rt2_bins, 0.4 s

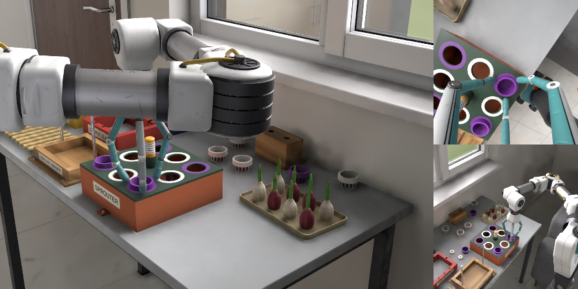R 422 -86 90, 0 0 -100, -100 -3 0, 57, tips 0 -35 199, 30 18 199, -31 17 200. Base. Camera -128 -1004 605, 59 72 -38, 78 -63 0

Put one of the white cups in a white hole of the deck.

0 152 138 177 128 128 128 170 128 128 128 128 128 128 128 128 128 128 128 128
